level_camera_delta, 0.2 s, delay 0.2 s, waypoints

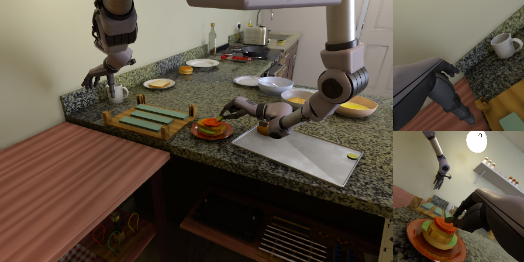R 111 447 969, -71 64 29, -53 -76 37, 0, tips 13 42 125, 21 58 126, 5 43 68, -12 41 61, -27 39 55. L -404 367 1066, -21 97 8, 84 22 -49, 96, tips 15 12 123, 26 -105 124, 5 -106 125, -16 -106 122, -40 -102 103. Base. Camera 530, 0 47 88, 100 1 0

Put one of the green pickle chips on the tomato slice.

R471508500495499510500t502507498i499493498m500500500r500500501l500500500 L501500500500500500500 B501500499
